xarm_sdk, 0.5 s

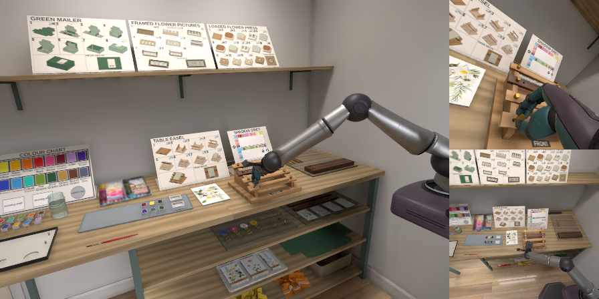R 602 438 103, 35 0 -94, 89 -33 33, 6, tips 15 33 124, 24 53 125, 6 54 125, -10 43 56, -22 42 51. Base. Camera -350 997 580, 88 -38 -27, -40 -91 -4
arm.set_servo_cartesian([602.5, 437.7, 102.9, 160.9, -6.6, 71.7])
arm.set_gripper_position(50)
arm.move_thumb(15.1, 32.8, 124.4)
arm.move_index(23.7, 52.7, 125.2)
arm.move_middle(6.1, 54.2, 125.2)
arm.move_ring(-10.1, 43.1, 55.8)
arm.move_little(-21.8, 42.2, 50.9)
base.move(0.0, 0.0, 0.0)

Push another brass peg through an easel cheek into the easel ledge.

arm.set_servo_cartesian([602.8, 437.4, 99.3, 160.9, -6.6, 71.8])
arm.set_gripper_position(0)
arm.move_thumb(16.1, 44.3, 120.4)
arm.move_index(22.6, 48.0, 123.4)
arm.move_middle(6.2, 49.1, 122.0)
arm.move_ring(-10.6, 42.8, 56.0)
arm.move_little(-21.2, 41.7, 51.3)
base.move(0.2, 0.0, 0.0)
